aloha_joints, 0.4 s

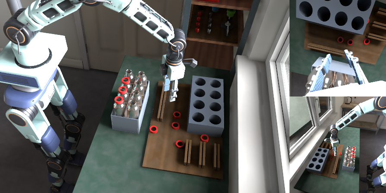R joints 2 51 13 82 -12 49 -18, 603 58 163, -2 0 -100, 52 -85 -1, 54. Torso joints 452. Base. Camera 669 -811 1101, -13 65 -75, 98 21 1
[0.043, 0.883, 0.219, 1.433, -0.216, 0.864, -0.310, 0.39, 0.452, 0.000, 0.000, 0.000]

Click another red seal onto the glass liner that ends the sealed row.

[0.036, 1.112, 0.227, 1.201, -0.268, 0.859, -0.445, 0.39, 0.452, 0.000, 0.000, 0.000]
